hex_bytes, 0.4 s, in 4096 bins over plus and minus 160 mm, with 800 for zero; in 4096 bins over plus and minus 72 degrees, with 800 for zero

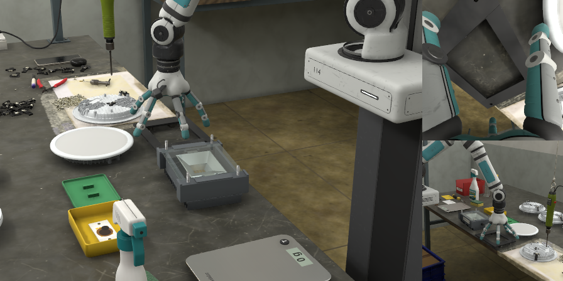R -109 681 1708, 0 100 0, -39 0 92, 158, tips 0 -116 130, 99 -32 141, 69 95 129, -68 94 130, -91 -30 144. Camera 716, 0 39 92, 100 0 0

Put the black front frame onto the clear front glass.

8028018A88047FC80000080080080080B7FF7F2800800800800800800800800800
